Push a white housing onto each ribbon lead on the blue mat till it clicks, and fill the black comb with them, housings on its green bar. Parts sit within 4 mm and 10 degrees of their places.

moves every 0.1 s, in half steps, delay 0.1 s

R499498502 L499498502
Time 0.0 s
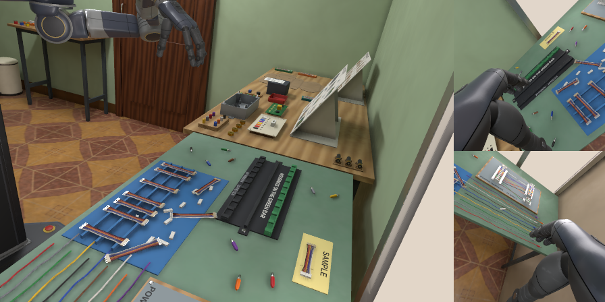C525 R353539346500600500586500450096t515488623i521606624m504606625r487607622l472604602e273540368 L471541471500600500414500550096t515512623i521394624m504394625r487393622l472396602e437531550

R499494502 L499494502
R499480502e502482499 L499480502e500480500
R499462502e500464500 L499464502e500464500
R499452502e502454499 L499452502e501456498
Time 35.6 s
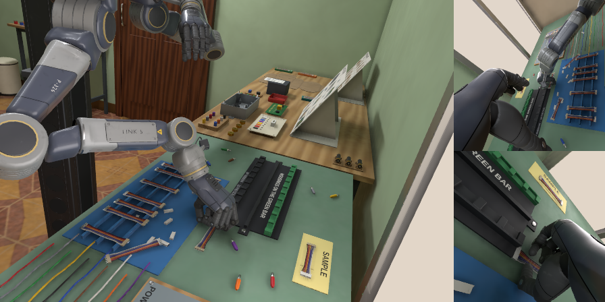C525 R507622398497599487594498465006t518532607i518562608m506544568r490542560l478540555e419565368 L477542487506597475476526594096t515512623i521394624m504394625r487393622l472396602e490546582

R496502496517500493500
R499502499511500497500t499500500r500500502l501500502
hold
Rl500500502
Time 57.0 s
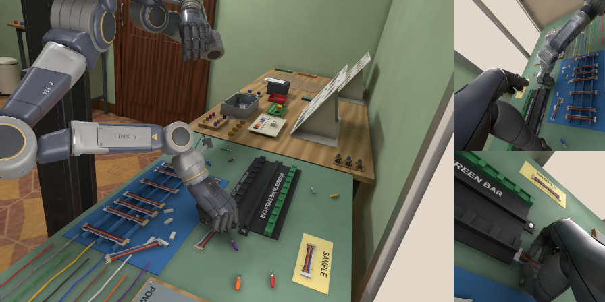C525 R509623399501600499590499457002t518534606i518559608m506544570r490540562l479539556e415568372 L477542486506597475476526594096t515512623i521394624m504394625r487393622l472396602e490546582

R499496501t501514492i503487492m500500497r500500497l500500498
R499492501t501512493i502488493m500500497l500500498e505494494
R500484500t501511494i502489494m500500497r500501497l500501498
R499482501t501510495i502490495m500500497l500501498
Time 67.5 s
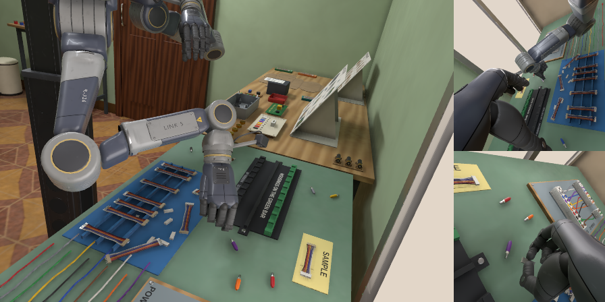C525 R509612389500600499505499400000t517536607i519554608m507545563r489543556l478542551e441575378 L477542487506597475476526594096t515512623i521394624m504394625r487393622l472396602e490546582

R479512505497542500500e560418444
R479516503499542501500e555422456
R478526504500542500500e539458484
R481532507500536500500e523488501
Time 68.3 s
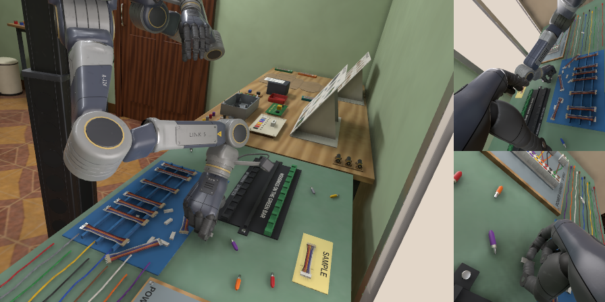C525 R504621391499600498465498406000t517536607i519554608m507545563r489543556l478542551e453562371 L477542487506597475476526594096t515512623i521394624m504394625r487393622l472396602e490546582

R499508501500500500500
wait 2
Rt501504498i500497498
Rt500501500i500499500
Rt500499500i500501500
Rt500497500i500502500
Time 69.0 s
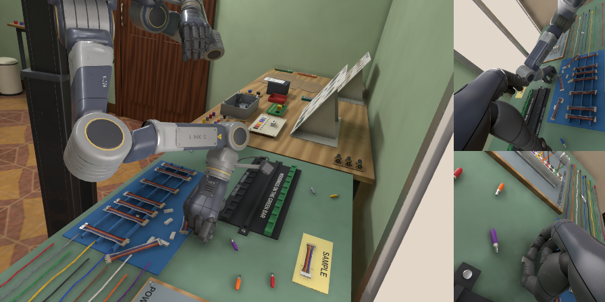C525 R504622391499600498465498406000t517536606i519554608m507545563r489543556l478542551e453562371 L477542487506597475476526594096t515512623i521394624m504394625r487393622l472396602e490546582

R499500501t500496500i500504500
Rt500495500i499506500m500500501
Ri499507500m500499505r500500503l500500503
Rm500500506r500498506l501498505
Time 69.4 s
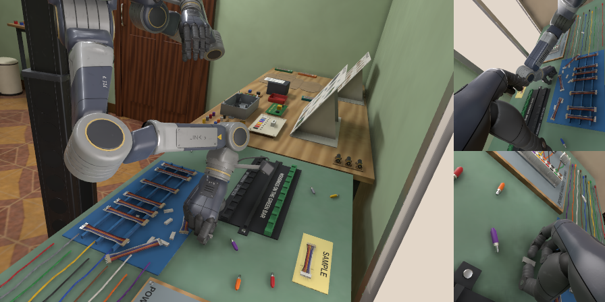C525 R504622391499600498465498406006t517532606i518560608m507545564r489543556l478542551e453563372 L477542487506597475476526594096t515512623i521394624m504394625r487393622l472396602e490546582

Rm500500506r500499504l501497506
Rt501500501m500500505r500498505l500499503
Rm500499505l500500502
Rr500498503l500500502
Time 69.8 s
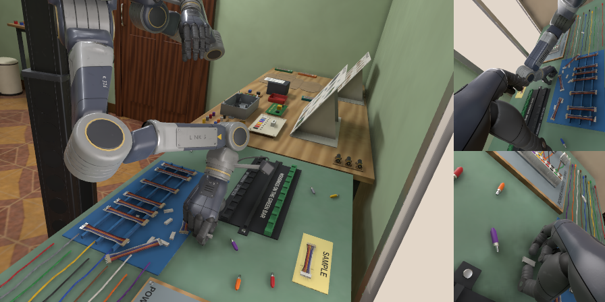C525 R504622391499600498465498406008t517530606i518563608m507544572r490541563l478540557e453563372 L477542487506597475476526594096t515512623i521394624m504394625r487393622l472396602e490546582

R497494500r500500502
R497486500r500500502
R499478499
R500480500l501499501e505488494
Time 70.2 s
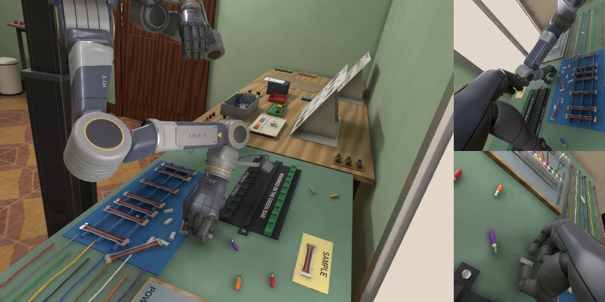C525 R504620391499600499465498406008t518531607i518563608m507544574r490540566l478540559e453562371 L477542487506597475476526594096t515512623i521394624m504394625r487393622l472396602e490546582

R497480503500496500500e508482491
R493468507500482500500e506466481
R489458512500464500500e509436468
R486464519500442500500e510412461
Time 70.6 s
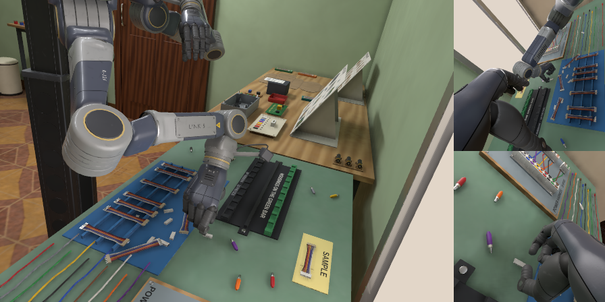C525 R503613392499600498479498402008t518531607i518563608m507544574r490540566l479539560e455553367 L477542487506597475476526594096t515512623i521394624m504394625r487393622l472396602e490546582

R480478525500428500500e497420465
R478490528500420500500e480436469
R476496530500414500500e463452472
R476498530501412501500e454448473
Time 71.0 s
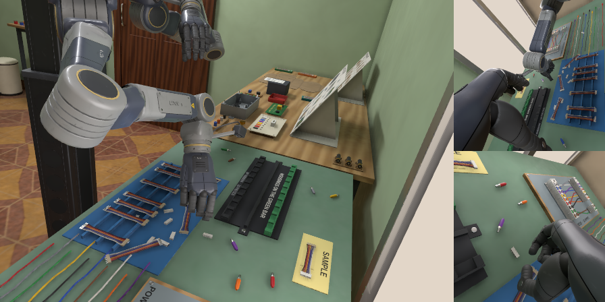C525 R499610397500600498530498404008t518531607i518563608m507544574r490540566l479539560e453541361 L477542487506597475476526594096t515512623i521394624m504394625r487393622l472396602e490546582

R478498531503414500500e456432474
R479500530501414499500e461422481
R478500531501414499500e458420484
R476504530503416500500e439444491
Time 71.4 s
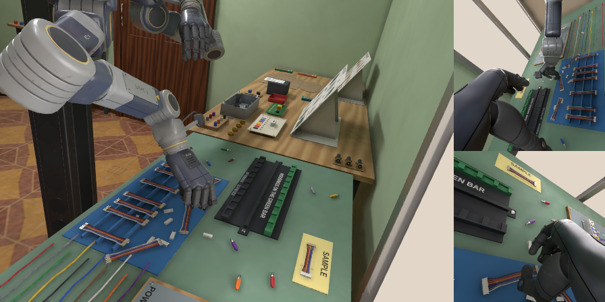C525 R495610404501600499582498443008t518531607i518563608m507544574r490540566l479539560e444527356 L477542486506597475476526594096t515512623i521394624m504394625r487393622l472396602e490546582

R479512527503424500500e432470493
R483524519501440499500e445498496
R489532512501458499500e460520497
R498522506501478499500e476518500
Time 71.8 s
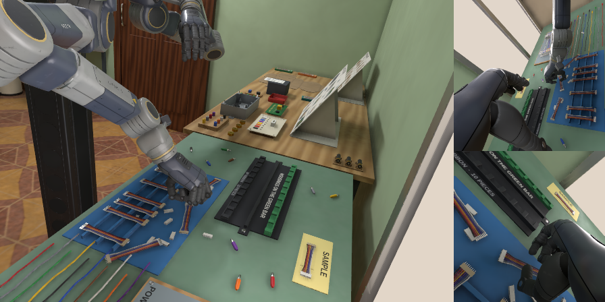C525 R490614409501600500600499492008t518531607i518563608m507544574r490540566l479539560e432519354 L477542487506597475476526594096t515512623i521394624m504394625r487393622l472396602e490546582

hold
hold
R499498501
hold
R500500503
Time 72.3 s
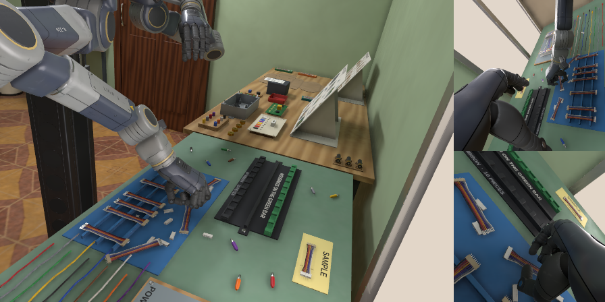C525 R490616409501600500600499498008t518531607i518563608m507544574r490540566l479539560e428522354 L477542487506597475476526594096t515512623i521394624m504394625r487393622l472396602e490546582

R503510511
R505518515500502500500
R503520511
R499518504
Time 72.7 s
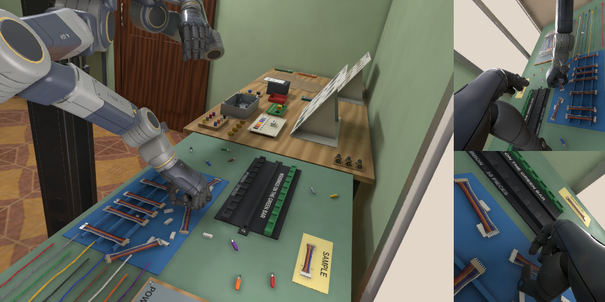C525 R491619411501600500600499497008t518531607i518563608m507544574r490540566l479539560e430526354 L477542486506597475476526594096t515512623i521394624m504394625r487393622l472396602e490546582

R497512503
R497508500
hold
hold
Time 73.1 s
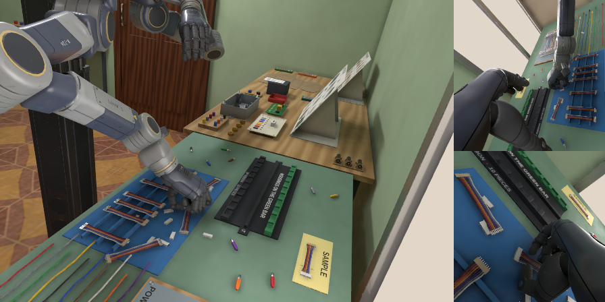C525 R491622412501600500600499497008t518531607i518563608m507544574r490540566l479539560e430529354 L477542487506597475476526594096t515512623i521394624m504394625r487393622l472396602e490546582

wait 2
Rt500503500i500497500
Rt500505500i500495500
R499502501
hold
Rt500501498i500497498
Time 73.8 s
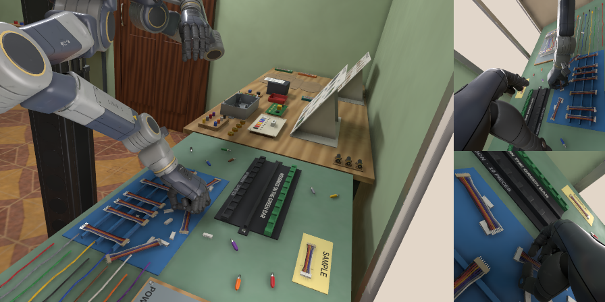C525 R491622412501600500600499497003t518534607i518560608m507544574r490540566l479539560e430529354 L477542487506597475476526594096t515512623i521394624m504394625r487393622l472396602e490546582

Rt501508494i502490494m500500498r500501498l500501498
Rt502516490i504484490m500500497r500500497l501500497
Rt502517490i504483490m500500497l501500497
Rt502518490m500500497r500500497l501501497
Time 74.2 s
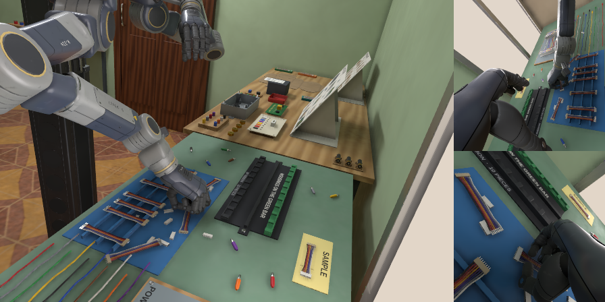C525 R491622412501600500600499497003t518534606i518559607m507544572r490540564l479539557e430529354 L477542486506597475476526594096t515512623i521394624m504394625r487393622l472396602e490546582

R497500500t502517490m500500497r500500497l501500498
Rt501516491i503484491m500500497r500500497l500500498
R497496500t501515492i503485492m500500497r500500497l500500498
R497492500t501514492i503486492m500500497l500500498
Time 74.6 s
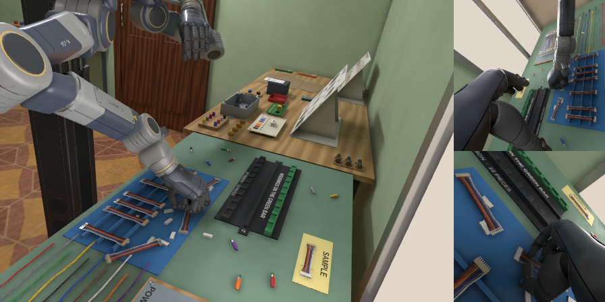C525 R491622412501600500600499497002t518534606i518559608m507544569r490540561l479540555e430529354 L477542487506597475476526594096t515512623i521394624m504394625r487393622l472396602e490546582

R499486501t501512493i502488493m500500497r500501497l500501498
R499482501t501508496i502492496m500500497l500501498
R500486500t500503498i500497498m500500497r500501497l500501498
Rm500501498r500501498
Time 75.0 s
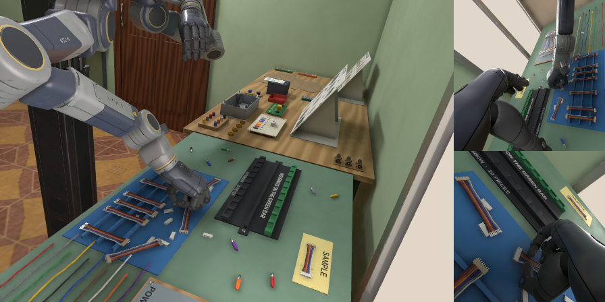C525 R491619412501600500600499497003t518534607i520559608m507544565r490541558l478541552e430527354 L477542486506597475476526594096t515512623i521394624m504394625r487393622l472396602e490546582

Rr500502499l500501500
Rm500501501r500502500
R499500501i501496498
R499508501t500505498i501495498
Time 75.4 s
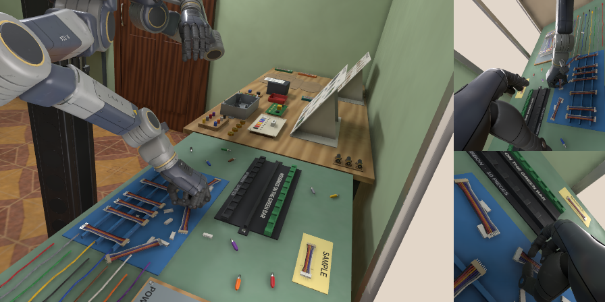C525 R491619411501600500600499497003t518534606i518559608m507545563r490543556l478542551e430526354 L477542486506597475476526594096t515512623i521394624m504394625r487393622l472396602e490546582

R499516501
R497512500m500500499
R497504500
hold
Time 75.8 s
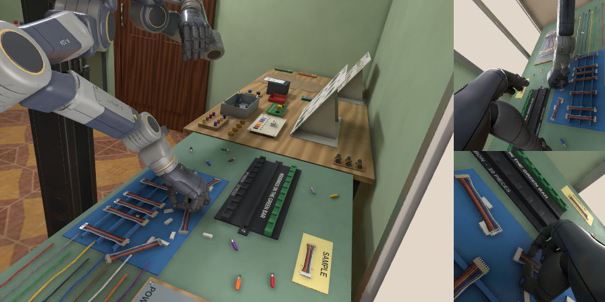C525 R491621411501600500600499497003t518534607i518558608m507545563r490543556l478542552e430529354 L477542486506597475476526594096t515512623i521394624m504394625r487393622l472396602e490546582

hold
Rt500503498i500497498m500500501
Rt500501499i500499499
Rt500499500i500501500m500500499
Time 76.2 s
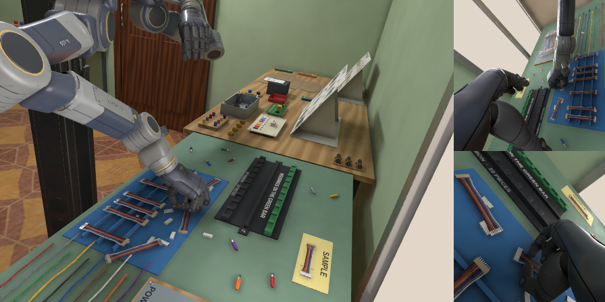C525 R491621412501600500600499497003t518533606i518558608m507545564r490543556l478542552e430529354 L477542486506597475476526594096t515512623i521394624m504394625r487393622l472396602e490546582

Rt500498500i500502500m500500499
Rt500496500i500504500
Ri499506500m500499505r500499504l500499501
Ri499504500m500498507l501497503
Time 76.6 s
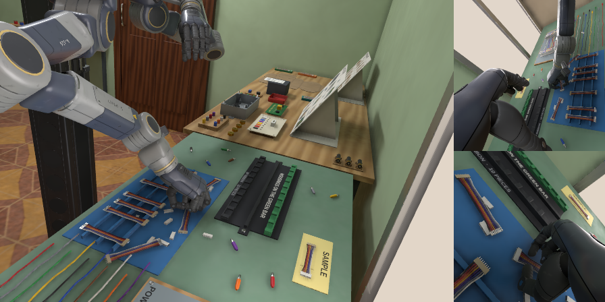C525 R491621412501600500600499497009t518530606i518563608m507545564r490542557l478542552e430529354 L477542486506597475476526594096t515512623i521394624m504394625r487393622l472396602e490546582

Rm500498508l500499503
Rm499500506r500497504l501499506
R500498500m499501504r500498504
R500496500l501499504
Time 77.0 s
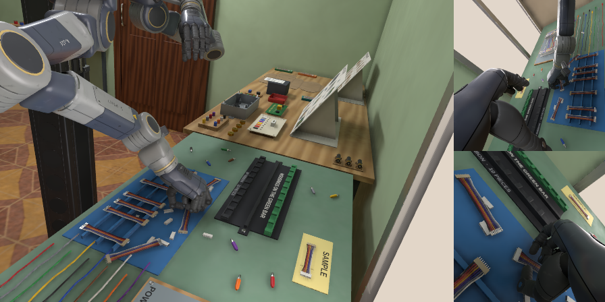C525 R491621412501600500600499497009t518529606i517565608m506543572r490540562l479539557e430529354 L477542486506597475476526594096t515512623i521394624m504394625r487393622l472396602e490546582

R499490501m500500502r500500502
R499480501r500500502l500500501e508480500
R497468500e510464498
R497458500r500501501
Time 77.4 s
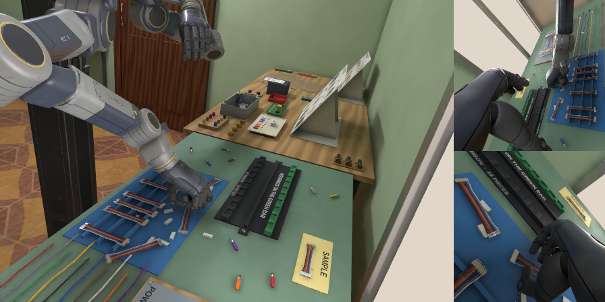C525 R491618411501600500600499497010t518529606i517565608m506543574r490540565l479539560e430527354 L477542486506597475476526594096t515512623i521394624m504394625r487393622l472396602e490546582

R499452501
R499454501
R499470501
hold
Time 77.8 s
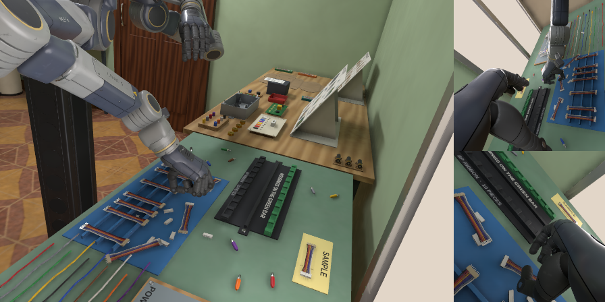C525 R491609411501600500600499497010t518529606i517565608m506543574r490540566l479539560e431517354 L477542487506597475476526594096t515512623i521394624m504394625r487393622l472396602e490546582

hold
hold
hold
R494530489500502500500
R489556479500504500500t500501500i500499500
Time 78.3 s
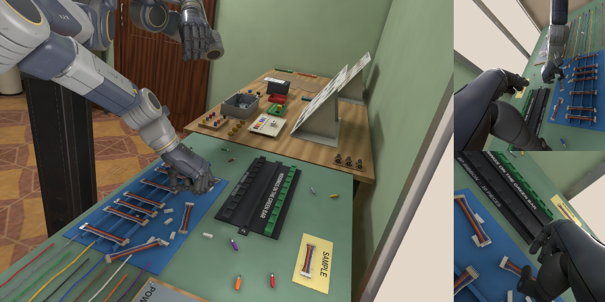C525 R491611411501600500600499496010t518529606i517565608m506543574r490540566l479539560e430518354 L477542487506597475476526594096t515512623i521394624m504394625r487393622l472396602e490546582

R491542486
hold
hold
hold
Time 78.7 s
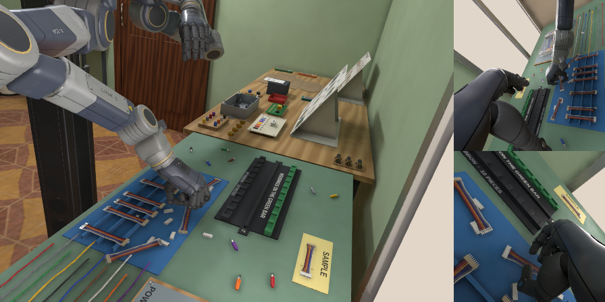C525 R490616409501600500600499495009t518530606i518564608m506543574r490540566l479539560e427523354 L477542486506597475476526594096t515512623i521394624m504394625r487393622l472396602e490546582

hold
R502508513e518514500
R505518521
R505522515
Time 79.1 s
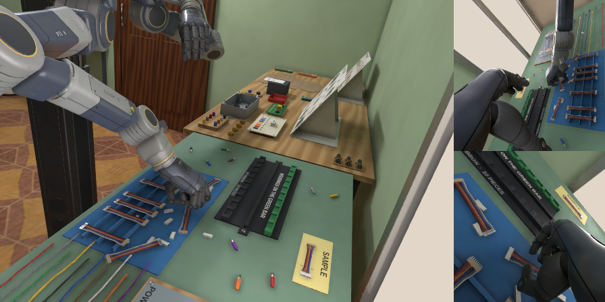C525 R491618411501600500600499495009t518530606i518564608m506543574r490540566l479539560e428524354 L477542487506597475476526594096t515512623i521394624m504394625r487393622l472396602e490546582

R500518506
R497514500
R497508500
hold
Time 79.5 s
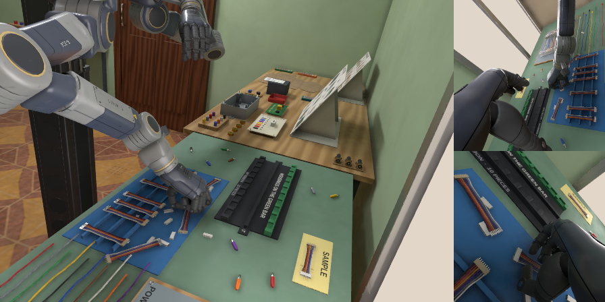C525 R491622412501600500600499495009t518530606i518564608m506543574r490540566l479539560e430529354 L477542486506597475476526594096t515512623i521394624m504394625r487393622l472396602e490546582

hold
Ri500499500
hold
Rt500504500i501495500
hold
R499502501t500504500i501495500
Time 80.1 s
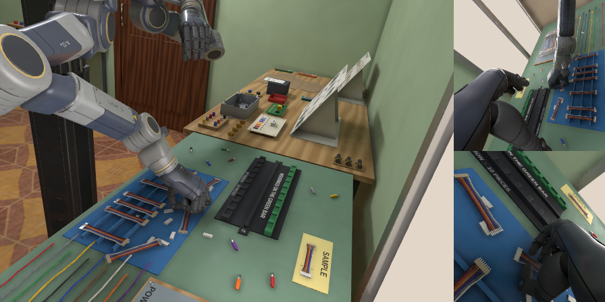C525 R491622412501600500600499495005t518532606i518562608m506543574r490540566l479539560e430530354 L477542486506597475476526594096t515512623i521394624m504394625r487393622l472396602e490546582

Ri500497500
R497500500t500502500
Rt501503497i501495497m500500499r500500499l500500499
Rt501510494i502488493m500500497r500500497l500500497
Rt502513492i503486491l501500497
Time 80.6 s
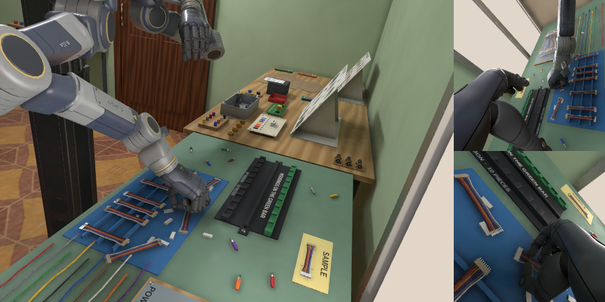C525 R491622412501600500600499495002t518534607i518559608m506543574r490540566l479539560e430530354 L477542487506597475476526594096t515512623i521394624m504394625r487393622l472396602e490546582

Rt501513493i503487493m500500497r500500497
Rm500500497r500500497l501501497
Rt501512493m500500497
R499496501t502511494i497489494m500500497r499500497l500500498
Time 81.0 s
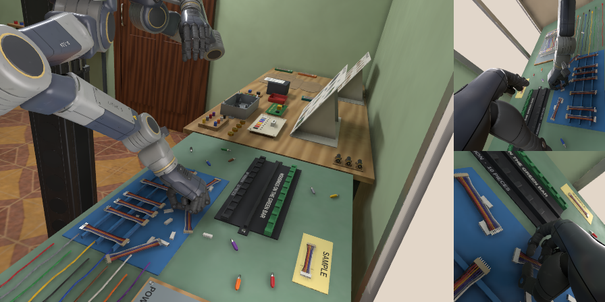C525 R491622411501600500600499495001t517534606i525558608m506543570r491540561l479540555e430530354 L477542486506597475476526594096t515512623i521394624m504394625r487393622l472396602e490546582

R499490501t502507496i495493496m500500497r499500497l500500498
R499484501t502504498i495494497m500500497
R499482501t502504498i499494496m500501498r500501499l500501499
R499488501t502505498i501493496l500501499
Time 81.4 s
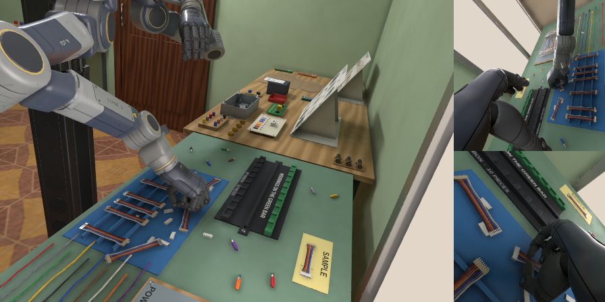C525 R491620412501600500600499495001t517535606i519558608m506543566r490540559l479540553e430528354 L477542486506597475476526594096t515512623i521394624m504394625r487393622l472396602e490546582

Rm500501499r500501499
Rm500501498r500501499l500501499
Rr500501498l500501499
R499496501t500504498i501494496
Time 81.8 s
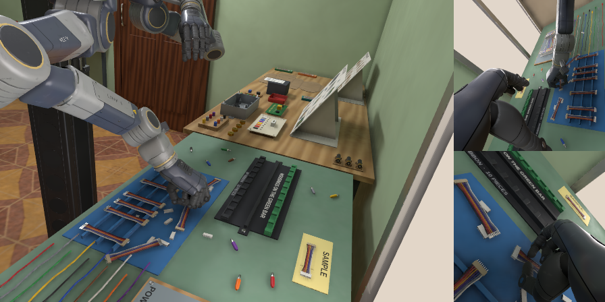C525 R491619412501600500600499495002t518534606i518558608m506545564r490541557l478541552e430527354 L477542486506597475476526594096t515512623i521394624m504394625r487393622l472396602e490546582

R499486501r500501499l500500499
R499476501
R497464500e508462500
R503456500500504500500m500500499
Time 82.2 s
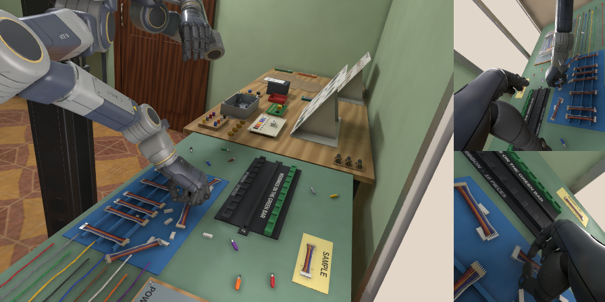C525 R491615412501600500600499495003t518534606i518558608m506545563r490542556l478542551e430522354 L477542486506597475476526594096t515512623i521394624m504394625r487393622l472396602e490546582

R515452498500520500500t500505498
R531452495500538500500
R548456492499558499500e567524506
R559466488497572500500e592548514
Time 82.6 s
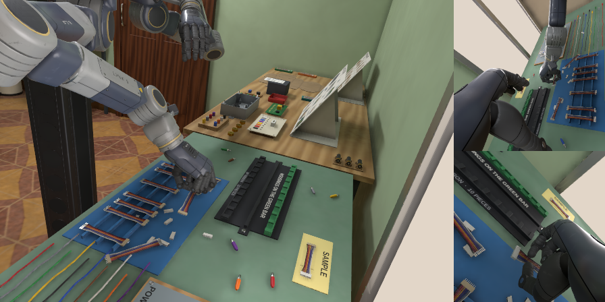C525 R496605411501600500597499475003t518534606i518558608m506545562r490542556l478542551e439521355 L477542487506597475476526594096t515512623i521394624m504394625r487393622l472396602e490546582

R564482488499582501500e605564526
R567494488500586500500e604576542
R567500488500588500500e599568551
R567500488499588501500e593558558
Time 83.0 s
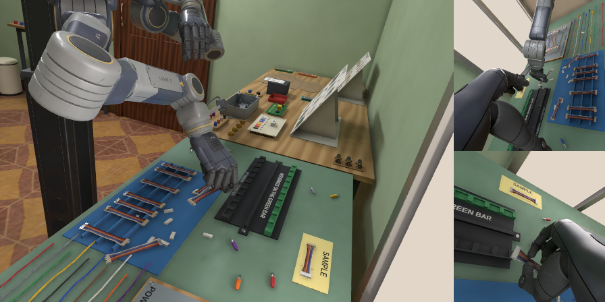C525 R509601408501600499570499429003t518534606i518558608m506545562r490542556l478542551e455532360 L477542486506597475476526594096t515512623i521394624m504394625r487393622l472396602e490546582

R567500488497586500500e590532561
R566504486497584500500e590490561
R563512486497582500500e586466563
R559518488499574499500e567484560
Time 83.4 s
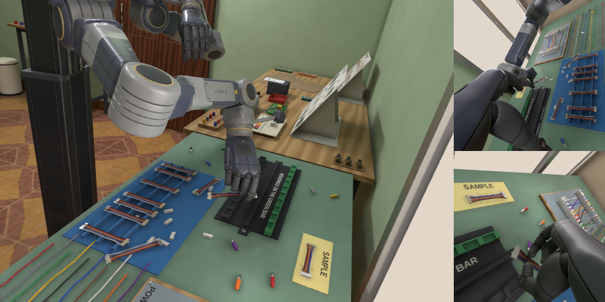C525 R524602405499600499512499401003t518534606i518558608m506545562r490542556l478542551e475538373 L477542487506597475476526594096t515512623i521394624m504394625r487393622l472396602e490546582

R546528490499558499500e543516551
R529536491500540500500e526524540
R512534495500520500500e511520523
R503528497
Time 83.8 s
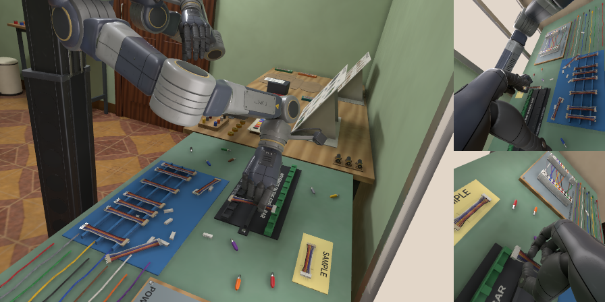C525 R534608403498600499467498406003t518534606i518558608m506545562r490542556l478542551e486538384 L477542487506597475476526594096t515512623i521394624m504394625r487393622l472396602e490546582

R499528499
R497530500
R497526500
R499518499
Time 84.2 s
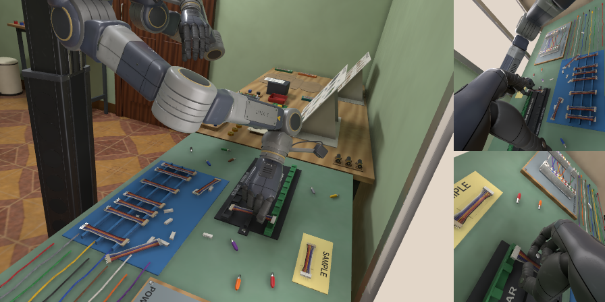C525 R535615403498600498464498407003t518534606i518558608m506545562r490542556l478542551e486542386 L477542487506597475476526594096t515512623i521394624m504394625r487393622l472396602e490546582

hold
hold
hold
R496500502501496499500i501493496
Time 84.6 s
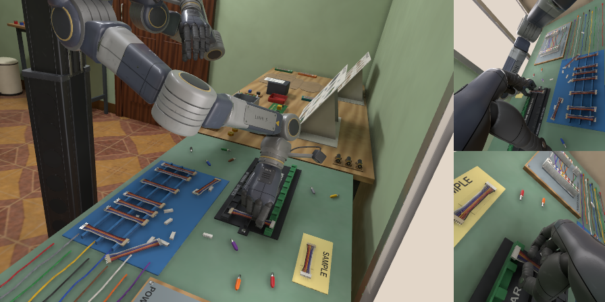C525 R535617403499600498465498406003t518534606i518558608m506545562r490542556l478542551e486544386 L477542487506597475476526594096t515512623i521394624m504394625r487393622l472396602e490546582

R493502505501492499500
R495506503
R497508500
hold
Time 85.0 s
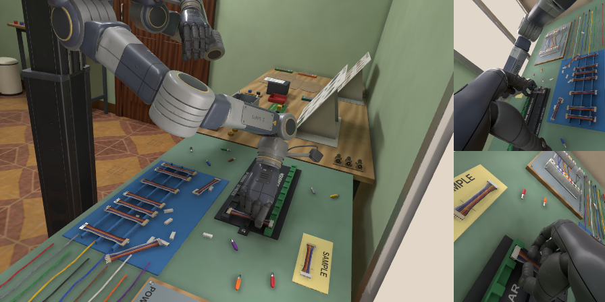C525 R534618403499600499468499405003t518534606i518558608m506545562r490542556l478542551e485544386 L477542487506597475476526594096t515512623i521394624m504394625r487393622l472396602e490546582

R499500501
hold
hold
R497498497500496500500
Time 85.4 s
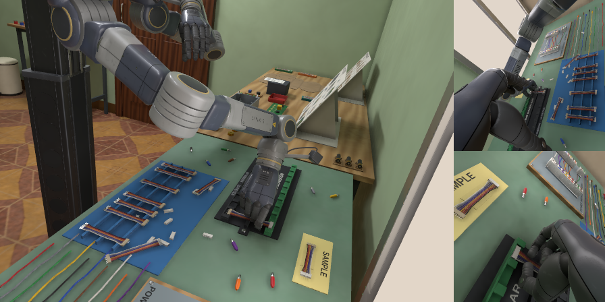C525 R534619403499600499468499405003t518534606i518558608m506545562r490542556l478542551e485544386 L477542487506597475476526594096t515512623i521394624m504394625r487393622l472396602e490546582

R497498497500494500500
hold
R499500499500498500500
hold
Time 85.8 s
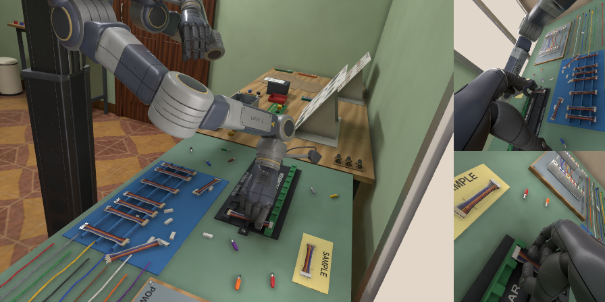C525 R534619403499600499471499404003t518534606i518558608m506545562r490542556l478542551e485544385 L477542487506597475476526594096t515512623i521394624m504394625r487393622l472396602e490546582

R497500500
R497500500
hold
hold
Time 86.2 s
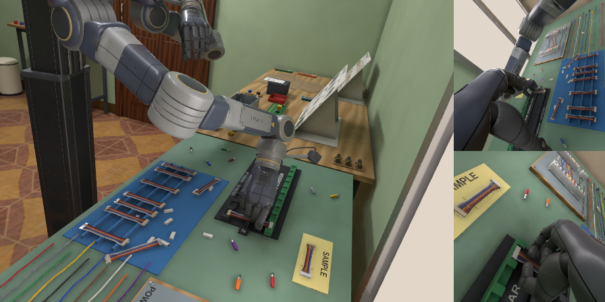C525 R534619403499600499471499404003t518534606i518558608m506545562r490542556l478542551e484544385 L477542487506597475476526594096t515512623i521394624m504394625r487393622l472396602e490546582

Rt500503499i501495497
Rt500501500i500498499
Rt500499500i500501500
Rt500498500i500503500
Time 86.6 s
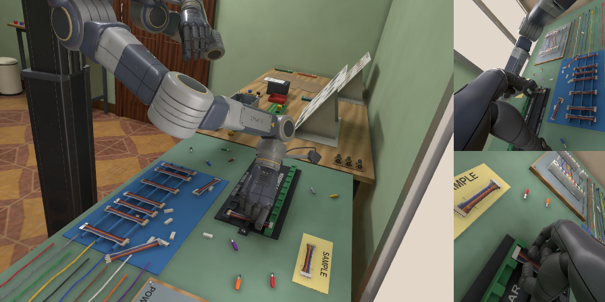C525 R534619403499600499471499404003t518534607i518558608m506545562r490542556l478542551e484544385 L477542487506597475476526594096t515512623i521394624m504394625r487393622l472396602e490546582

Rt500496501i499504500
Rt500496500i499506500m500499502r500499501l500499501
Rm500499506r500497503
Rr500498506l501498505
